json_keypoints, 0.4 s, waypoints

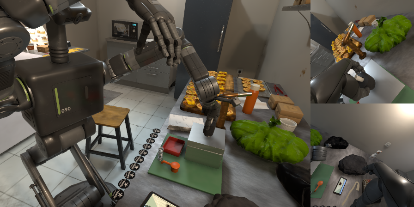R 435 46 501, 0 0 -100, 100 0 0, 96, tips 15 -12 123, 21 106 124, 4 106 125, -13 107 122, -28 104 102. L 512 361 175, 1 -1 -100, 5 -100 1, 38, tips 15 -20 124, 23 -73 125, 7 -72 125, -10 -42 56, -22 -42 51. Base. Camera 716 -326 606, -53 71 -46, 78 62 7
{"right": {"points": [435.2, 45.7, 621.2, 377.0, 45.5, 501.3, 493.0, 45.5, 501.1], "thumb": [14.9, -12.1, 123.1], "index": [21.1, 105.6, 124.2], "middle": [3.9, 106.3, 125.3], "ring": [-12.6, 106.7, 121.6], "little": [-28.1, 104.4, 102.2]}, "left": {"points": [511.7, 362.1, 294.6, 513.8, 332.5, 174.8, 510.9, 389.9, 174.4], "thumb": [15.0, -19.9, 124.5], "index": [23.5, -72.9, 125.3], "middle": [6.5, -72.1, 125.2], "ring": [-10.3, -42.5, 56.0], "little": [-21.8, -41.5, 51.3]}, "base": [0.0, 0.0, 0.000]}

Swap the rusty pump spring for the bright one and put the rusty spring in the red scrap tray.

{"right": {"points": [435.3, 45.6, 621.2, 377.2, 45.6, 501.3, 493.2, 45.6, 501.2]}, "left": {"points": [512.2, 360.7, 299.1, 521.1, 341.2, 179.1, 502.9, 379.7, 179.1], "thumb": [17.2, -42.2, 119.3], "index": [22.1, -60.8, 122.6], "middle": [6.1, -61.5, 121.4], "ring": [-10.7, -42.8, 55.6], "little": [-21.4, -41.5, 51.4]}, "base": [0.0, 0.1, 0.000]}
